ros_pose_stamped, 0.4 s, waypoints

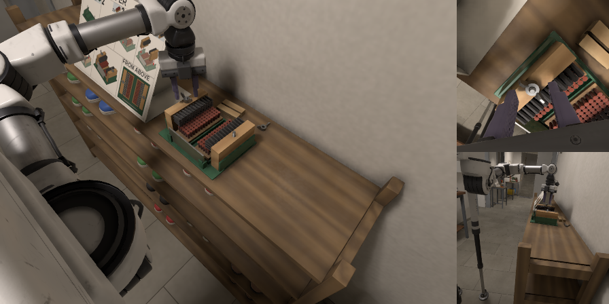R 635 272 114, 0 -1 -100, 82 -57 1, 41. Base. Camera 265 -187 595, 48 38 -79, 66 -75 4
pose: {position: {x: 0.6348, y: 0.2719, z: 0.1143}, orientation: {x: 0.887, y: 0.462, z: -0.001, w: 0.006}}
gripper: {position: 0.0405}
base: {forward: 0.0000, left: 0.0000, turn_left: 0.000}

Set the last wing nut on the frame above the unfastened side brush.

pose: {position: {x: 0.6867, y: 0.2023, z: 0.1252}, orientation: {x: 0.972, y: 0.229, z: 0.031, w: 0.034}}
base: {forward: 0.0000, left: -0.0001, turn_left: 0.000}
